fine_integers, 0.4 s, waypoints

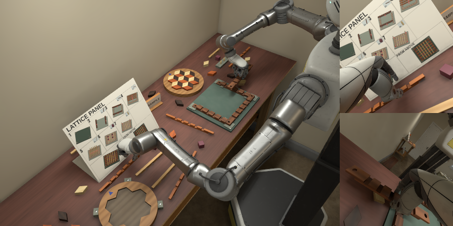R 503 -224 877, -6 -1 -100, -100 -5 6, 10, tips 16 32 133, 17 69 135, 7 48 68, -11 47 60. L 623 571 858, 5 0 -100, -100 -1 -5, 15, tips 15 -29 134, 16 -72 136, 7 -47 81, -11 -44 72. Base. Camera -44 1077 1966, 45 -54 -71, -78 -62 -2
50268,-22426,87724,22468,-21336,-560,1037,1559,3212,13345,1662,6912,13521,683,4826,6815,-1121,4658,5993,62256,57098,85814,-22006,21879,-544,1456,1498,-2885,13426,1618,-7249,13553,687,-4672,8050,-1068,-4382,7151,0,0,0

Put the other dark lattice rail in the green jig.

57477,-7532,87738,22208,-21711,-584,0,1959,7413,11345,2553,2453,11095,679,4830,6810,-1117,4573,6049,62248,57086,85766,-22009,21886,-554,1487,1480,-2874,13426,1630,-7305,13548,684,-4675,7994,-1067,-4368,7178,1,7,4
